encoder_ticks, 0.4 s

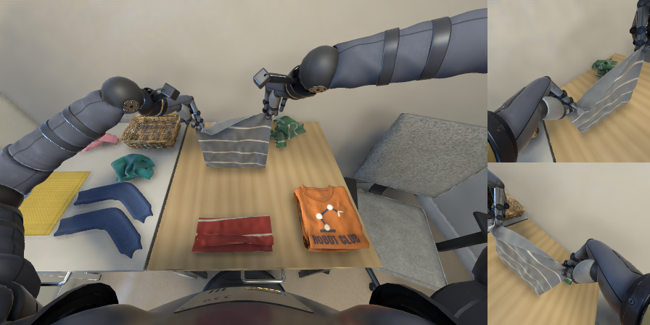R joints 129 33 -125 113 71 -44 79, 559 -73 1092, 10 13 -99, 96 23 13, 0, tips 15 41 125, 23 50 125, 4 48 126, -13 47 122, -27 49 110. L joints 64 54 -56 113 65 -62 48, 559 145 1050, 4 -36 -93, -97 22 -13, 0, tips 13 -43 125, 22 -50 126, 4 -51 126, -13 -47 122, -28 -49 110. Torso joints 703. Base. Head 0 52. Camera 125 0 1407, 61 0 -79, 0 -100 0
3512,2428,625,3330,2857,1553,2948,0,15,41,125,23,50,125,4,48,126,-13,47,122,-27,49,110,2780,2658,1413,3339,2785,1345,2596,0,13,-43,125,22,-50,126,4,-51,126,-13,-47,122,-28,-49,110,703,0,0,2048,2049,2640

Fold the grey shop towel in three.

3510,2435,611,3390,2810,1539,3014,0,17,63,116,20,37,121,5,41,123,-13,47,122,-27,49,110,2743,2690,1407,3398,2762,1352,2631,0,17,-65,116,20,-37,120,4,-44,122,-13,-47,122,-28,-49,110,703,0,0,2048,2047,2640
